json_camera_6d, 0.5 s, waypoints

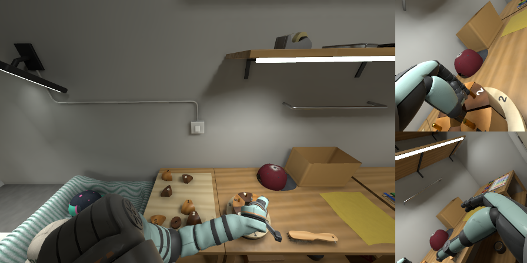R 426 434 160, -25 -45 86, 97 -18 18, 81, tips 13 -10 103, 18 89 104, 3 90 105. L 289 349 587, 28 72 64, -52 67 -53, 0, tips 18 -37 68, 14 -40 104, 5 -36 63. Base. Head 46 28. Camera 1539, -1 -88 -48
{"right": {"position": [0.426, 0.434, 0.160], "rotation": [-0.079, -0.876, -0.476, 0.966, -0.185, 0.180], "gripper": 0.081, "thumb": [0.013, -0.010, 0.103], "index": [0.018, 0.089, 0.104], "middle": [0.003, 0.090, 0.105]}, "left": {"position": [0.289, 0.349, 0.587], "rotation": [0.811, 0.184, -0.556, -0.517, 0.671, -0.532], "gripper": 0.000, "thumb": [0.018, -0.037, 0.068], "index": [0.014, -0.040, 0.104], "middle": [0.005, -0.036, 0.063]}, "base": [0.000, 0.000, 0.000], "head": [0.809, 0.489]}

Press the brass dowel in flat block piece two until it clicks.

{"right": {"position": [0.426, 0.434, 0.160], "rotation": [-0.079, -0.876, -0.476, 0.966, -0.185, 0.180], "gripper": 0.081, "thumb": [0.013, -0.010, 0.103], "index": [0.018, 0.089, 0.104], "middle": [0.003, 0.090, 0.105]}, "left": {"position": [0.290, 0.374, 0.600], "rotation": [0.810, 0.185, -0.556, -0.518, 0.671, -0.531], "gripper": 0.000, "thumb": [0.018, -0.037, 0.068], "index": [0.014, -0.041, 0.105], "middle": [0.005, -0.036, 0.062]}, "base": [0.000, 0.000, 0.000], "head": [0.808, 0.488]}
